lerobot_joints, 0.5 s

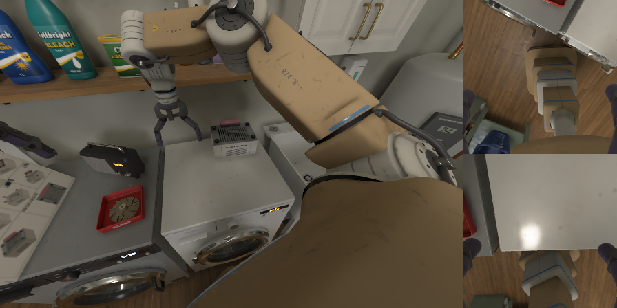R joints 119 7 -132 58 -74 44 -100, 499 -230 304, 0 0 -100, -55 -83 0, 118, tips 0 -67 146, 0 67 146. L joints 156 -10 -146 73 -34 80 -88, 398 95 486, 0 0 -100, 0 -100 0, 126, tips 0 75 146, 0 -74 147. Torso joints 623. Base. Head -45 44. Camera 75 -59 646, 51 -51 -70, -71 -71 0
{"right_j1.pos": 119.4, "right_j2.pos": 6.7, "right_j3.pos": -132.0, "right_j4.pos": 57.8, "right_j5.pos": -73.6, "right_j6.pos": 44.2, "right_j7.pos": -99.6, "right_grip.pos": 93, "right_thumb_x.pos": 0.0, "right_thumb_y.pos": -67.2, "right_thumb_z.pos": 145.9, "right_index_x.pos": 0.0, "right_index_y.pos": 67.1, "right_index_z.pos": 146.5, "left_j1.pos": 155.9, "left_j2.pos": -10.3, "left_j3.pos": -146.1, "left_j4.pos": 72.6, "left_j5.pos": -33.6, "left_j6.pos": 80.0, "left_j7.pos": -88.4, "left_grip.pos": 100, "left_thumb_x.pos": 0.0, "left_thumb_y.pos": 74.6, "left_thumb_z.pos": 146.0, "left_index_x.pos": 0.0, "left_index_y.pos": -74.1, "left_index_z.pos": 146.5, "t1.pos": 623.0, "forward.pos": 0.0, "left.pos": 0.0, "turn_left.pos": 0.0, "pan.pos": -44.9, "tilt.pos": 44.0}

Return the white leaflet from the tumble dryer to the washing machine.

{"right_j1.pos": 119.3, "right_j2.pos": 6.3, "right_j3.pos": -132.2, "right_j4.pos": 57.4, "right_j5.pos": -73.6, "right_j6.pos": 44.4, "right_j7.pos": -99.6, "right_grip.pos": 93, "right_thumb_x.pos": 0.0, "right_thumb_y.pos": -66.8, "right_thumb_z.pos": 146.3, "right_index_x.pos": 0.0, "right_index_y.pos": 67.2, "right_index_z.pos": 146.4, "left_j1.pos": 155.8, "left_j2.pos": -10.2, "left_j3.pos": -146.4, "left_j4.pos": 72.5, "left_j5.pos": -33.5, "left_j6.pos": 80.0, "left_j7.pos": -88.6, "left_grip.pos": 100, "left_thumb_x.pos": 0.0, "left_thumb_y.pos": 74.6, "left_thumb_z.pos": 146.0, "left_index_x.pos": 0.0, "left_index_y.pos": -74.1, "left_index_z.pos": 146.5, "t1.pos": 623.0, "forward.pos": 7.2, "left.pos": 15.2, "turn_left.pos": -0.2, "pan.pos": -44.9, "tilt.pos": 44.0}
